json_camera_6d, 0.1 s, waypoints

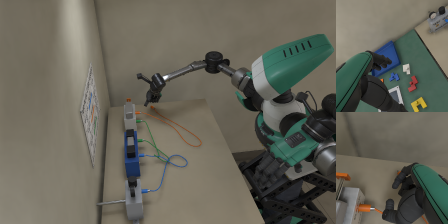R -122 -40 1644, -40 82 41, 16 -38 91, 13, tips 17 27 107, 18 66 108, 7 44 74, -10 40 65, -22 39 59. L 289 160 769, 3 84 54, 97 -15 18, 96, tips 15 12 123, 21 -106 124, 4 -106 125, -13 -107 122, -28 -104 102. Base. Camera 939, -3 -84 -54
{"right": {"position": [-0.122, -0.040, 1.644], "rotation": [-0.904, -0.426, -0.023, 0.156, -0.380, 0.912], "gripper": 0.013, "thumb": [0.017, 0.027, 0.107], "index": [0.018, 0.066, 0.108], "middle": [0.007, 0.044, 0.074], "ring": [-0.010, 0.040, 0.065], "little": [-0.022, 0.039, 0.059]}, "left": {"position": [0.289, 0.160, 0.769], "rotation": [-0.233, -0.524, 0.819, 0.972, -0.151, 0.180], "gripper": 0.096, "thumb": [0.015, 0.012, 0.123], "index": [0.021, -0.106, 0.124], "middle": [0.004, -0.106, 0.125], "ring": [-0.013, -0.107, 0.122], "little": [-0.028, -0.104, 0.102]}, "base": [0.000, 0.000, 0.000]}

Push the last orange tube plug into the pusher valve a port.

{"right": {"position": [-0.102, -0.056, 1.664], "rotation": [-0.840, -0.528, 0.127, 0.379, -0.403, 0.833], "gripper": 0.013, "thumb": [0.017, 0.027, 0.107], "index": [0.018, 0.066, 0.108], "middle": [0.007, 0.043, 0.074], "ring": [-0.010, 0.041, 0.065], "little": [-0.021, 0.040, 0.058]}, "left": {"position": [0.289, 0.160, 0.770], "rotation": [-0.233, -0.524, 0.819, 0.972, -0.150, 0.180], "gripper": 0.096, "thumb": [0.015, 0.012, 0.123], "index": [0.021, -0.106, 0.124], "middle": [0.004, -0.106, 0.125], "ring": [-0.013, -0.107, 0.122], "little": [-0.028, -0.104, 0.102]}, "base": [0.000, 0.000, 0.000]}
